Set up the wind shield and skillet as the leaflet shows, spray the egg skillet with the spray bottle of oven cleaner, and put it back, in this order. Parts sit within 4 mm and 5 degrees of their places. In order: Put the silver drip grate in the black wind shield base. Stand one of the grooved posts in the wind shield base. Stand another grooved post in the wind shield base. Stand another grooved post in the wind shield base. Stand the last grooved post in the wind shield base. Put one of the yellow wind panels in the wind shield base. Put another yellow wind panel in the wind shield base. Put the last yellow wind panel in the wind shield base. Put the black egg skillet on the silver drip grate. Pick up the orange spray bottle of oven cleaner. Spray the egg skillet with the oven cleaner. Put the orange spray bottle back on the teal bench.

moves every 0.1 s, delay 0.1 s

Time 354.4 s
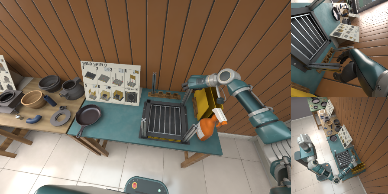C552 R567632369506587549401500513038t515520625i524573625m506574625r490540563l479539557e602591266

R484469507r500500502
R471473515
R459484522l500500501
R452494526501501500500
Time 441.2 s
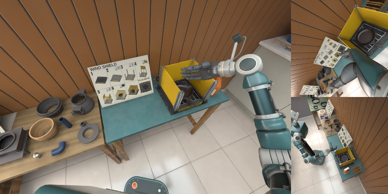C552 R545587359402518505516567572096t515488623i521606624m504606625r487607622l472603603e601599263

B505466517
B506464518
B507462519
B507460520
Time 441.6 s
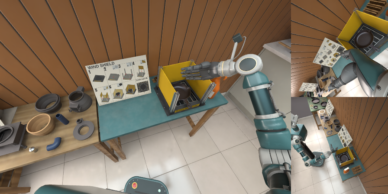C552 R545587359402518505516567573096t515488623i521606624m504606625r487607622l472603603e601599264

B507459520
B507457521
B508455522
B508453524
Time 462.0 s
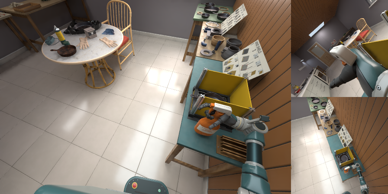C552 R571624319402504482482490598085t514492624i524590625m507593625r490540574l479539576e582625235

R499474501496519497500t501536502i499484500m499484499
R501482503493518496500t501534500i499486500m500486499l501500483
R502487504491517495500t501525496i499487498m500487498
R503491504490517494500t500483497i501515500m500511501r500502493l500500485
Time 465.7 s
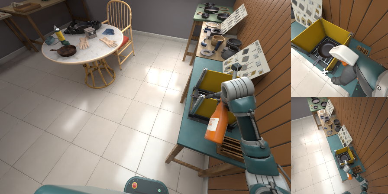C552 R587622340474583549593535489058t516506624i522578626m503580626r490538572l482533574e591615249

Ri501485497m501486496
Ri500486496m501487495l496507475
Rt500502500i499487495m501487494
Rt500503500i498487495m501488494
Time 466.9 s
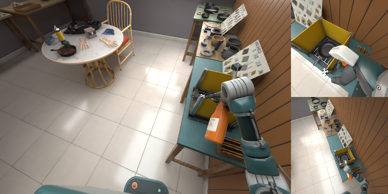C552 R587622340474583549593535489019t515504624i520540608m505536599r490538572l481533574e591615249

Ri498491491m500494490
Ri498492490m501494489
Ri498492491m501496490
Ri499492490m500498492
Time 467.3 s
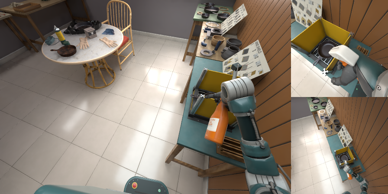C552 R587622340474583549593535489015t516502624i519536601m506528585r491538572l482533574e591615249

hold
hold
Ri500495492m500501495
Ri499493490
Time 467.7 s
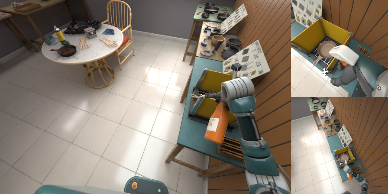C552 R587622340474583549593535489014t517502624i520534597m505529580r490538572l481533574e591615249

hold
Ri499495494m501500499
Ri499496496m501500501
hold
Rt498504500
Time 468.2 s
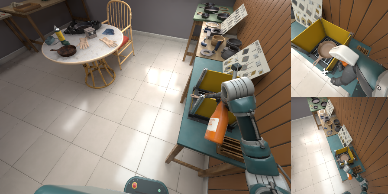C552 R587622340474583549593535489013t517503624i519533594m506529578r490538572l481533574e591615249

hold
hold
Ri500502505m500503509
Ri501508509m500504510
Ri501508509m500504510
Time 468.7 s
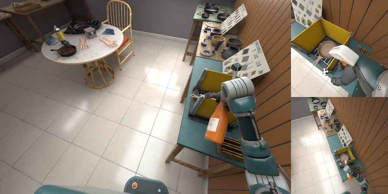C552 R587622340474583549593535489014t516504624i520536598m506530583r490538572l481533574e591615249

Ri501509508m499506510
Ri500510508m499506510
Ri500510507m499507510
Rt500504500i499511506m500508509
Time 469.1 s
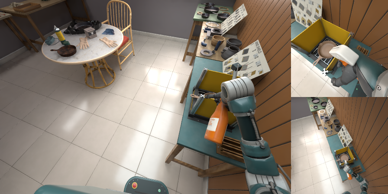C552 R587622340474583549593535489027t516503623i521550611m505539598r490538572l481533574e591615249

Rt500504501i500512506m500508509
Ri501512505m499509509
hold
hold
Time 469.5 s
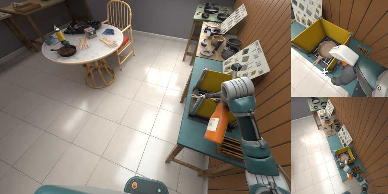C552 R587622340474583549593535489037t515505624i521564618m505549609r490538572l481533574e591615249

hold
R497496496500497501500i500501502m500508505r500502488l497506481
R496495494504494502500t501500500i500500501m500502502r500500495l500500493
R494495491507490503500t500499500i500500499m500498499r500499499l500499500
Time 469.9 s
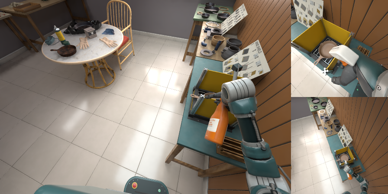C552 R587621339471581552593537495040t515505624i521566619m504554613r490538573l481534575e592615245

R494494490509488504500t500498500i500500499m500497497l500499499
R493494490511487504500t500498500i500502499r500499498l500499498
R493494490511487504500t500497500i500503501m500502500l500499498
R493494490511487503500t500495500i500512504m499513507l500500494
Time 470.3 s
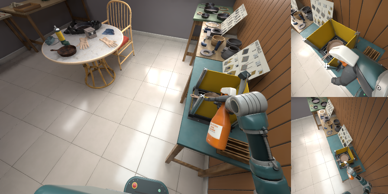C552 R583619337457568559590540519042t515503624i521567618m504552610r490538575l481534578e592618231

R493493491511487503500t500493500i501516506m500526512r500501493l499503486
R492494491511487503500t501494500i502516505m501528511l498505483
R492495491511487503500i502510503m502521506r500500492l497506482
R493495491511486503500i501506501m502513503r500499492l497505481
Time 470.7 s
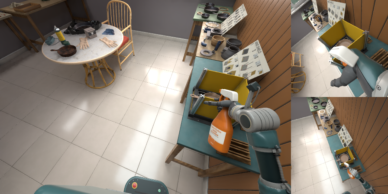C552 R580617334443554562582537543073t514495624i523586625m505581623r490540573l481537575e590619217

R493494491511486503500t502501501m501507502r500499491l497504482
R493494491511487503500t502502501m501504501r500503489l497504481
R492495492511487503500t502503501
R492495492511487503500t503504500m500501500r500503488l496505479
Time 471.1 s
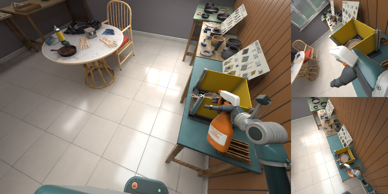C552 R577615330428539558569530566078t514495624i523588625m506588625r490541572l481537574e588618207

R493495492511487502500t503504501i500501501l495505480
R493495492511487502500r500503487l496505478
R492496492511487502500t502503500m500501500l496505479
R492497493511486502500t502503500r499503486l496505478e494505501
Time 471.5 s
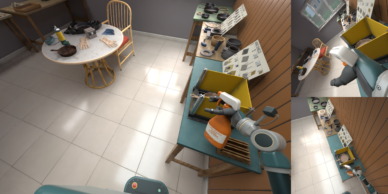C552 R574613327417525550554518582076t515498624i523589626m506589625r490541572l481536574e588616202

R493498493512486502500
R493500494512486503500r499504485l497505477
R492502494511486502500l497505478
R492504494511485502500t502500501r500503484l497505477
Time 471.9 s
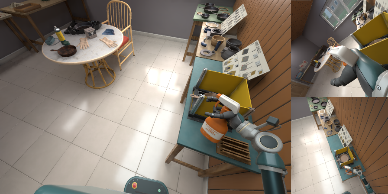C552 R571614325407512536536504593075t515499624i523589626m506589625r490540572l481536573e581623207

R493508494511484502500
R494518495509483501500
R495528496506483500500r500503483
R498536497503484500500t501502500l497505477
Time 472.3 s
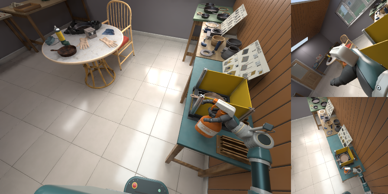C552 R569621322401504514514491599077t516497625i523589626m506589625r490540572l481535573e578627216

R499539498501486499500l497505476
R499530498500491498500
R498519498499495498500r500503482
R498511498l497506475
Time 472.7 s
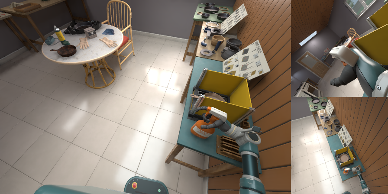C552 R569634321400502500500490599076t516499624i523589626m506589625r490540571l481534573e578627225

R498508499t500501500
R499504499500500497500
R499503499r500503481
hold
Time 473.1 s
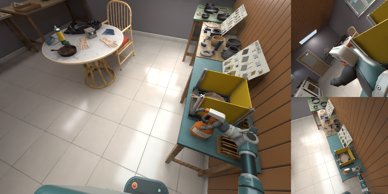C552 R569636321400504499499490600076t516499624i523589626m506589625r490539571l482534572e579627226

hold
Rt499499500r500500497l499503491
Rt499498500i500502500m500501500
Rt500495500i499508500m500505501r500498508l499501496
Rt500493500i498510500m499511501r498509532l498504513
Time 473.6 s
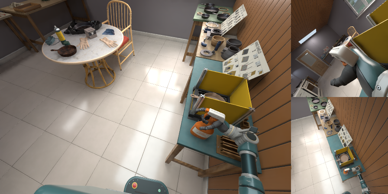C552 R569637321400505499499490600079t514497624i523591626m506590625r490539573l481536574e579627226

Rt501493499i498513498m498514500r496542548l494528532
Rt501496499m498512499r494565539l491559530
Rr497556515l493558514
Rt501499500r502526501l495540495
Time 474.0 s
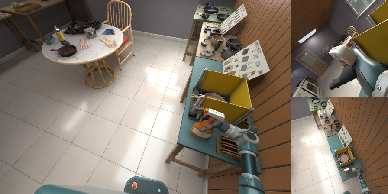C552 R569637321400505499499490599096t515488623i521604625m504604625r486576622l476564608e579627226

Rt501499500r503510498l500512495
Rl500507496
R500504500t500501500l500504498
R501508500
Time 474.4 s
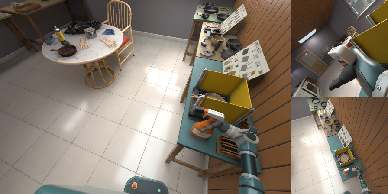C552 R569637321400505499499490599096t516487623i521605624m504607625r488606622l473601604e579627226

R504508500500499500500
R507505500500497500500
R511502500500496500500
R513500500500495500500
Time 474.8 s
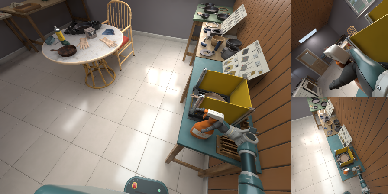C552 R572640321400505497496490599096t515488623i521605624m504607625r488606622l472604603e581626230

R513499499500495500500
R513499499500495499500
R508499499
hold
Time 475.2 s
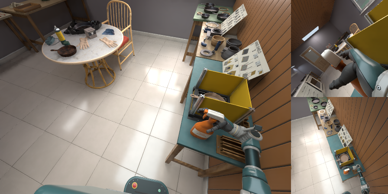C552 R578640321401505490490490599096t515488623i521605624m504607625r488606622l472604602e585623236

hold
hold
hold
hold
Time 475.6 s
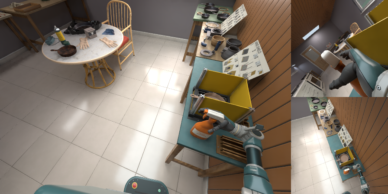C552 R578640321401505490489490599096t515488623i521605624m504607625r488606622l472604602e585623236

hold
R507499499500504500500
R517498498500509500500
R526497497500514500500
R530496496500518500500
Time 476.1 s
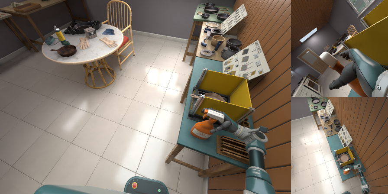C552 R584640321400505501501491600096t515488623i521605624m504607625r488606622l472604602e585623232

R532493496500519500500
R529487496500517500500
R518470497500510500500e506496481
R506454497500504500500e510492481
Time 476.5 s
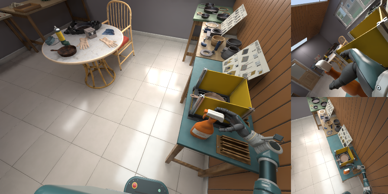C552 R596634321403505524523491597096t515488623i521605624m504607625r488606622l472604602e585623223

R500445497e512490484
R499445496e512490487
R496446495e512490488
R492447493e510490486
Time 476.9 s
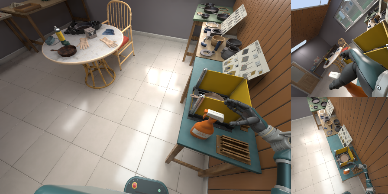C552 R596611320403505524524491597096t515488623i521605624m504607625r488606622l472604602e590619217

R482452488
R473459483
R473471483
R479481487
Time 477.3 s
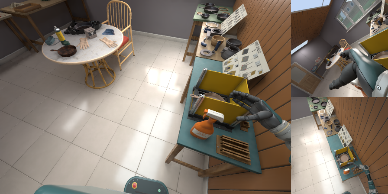C552 R587594314403506524524491597096t515488623i521605624m504607625r488606622l472604602e591616208

R488491494
R495497498
hold
hold
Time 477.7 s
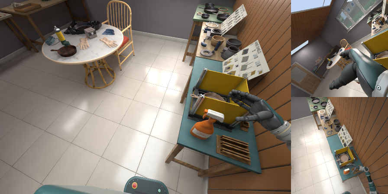C552 R585592313403505524524491597096t515488623i521605624m504607625r488606622l472604602e590617206

hold
hold
hold
hold
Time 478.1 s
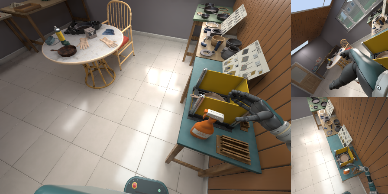C552 R585592313403505524524491597096t515488623i521605624m504607625r488606622l472604602e590617206

hold
hold
hold
hold
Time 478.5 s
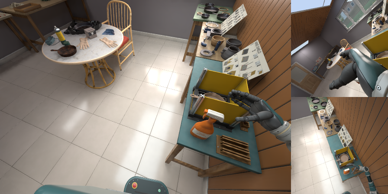C552 R585592313403505524524491597096t515488623i521605624m504607625r488606622l472604602e590617206

done
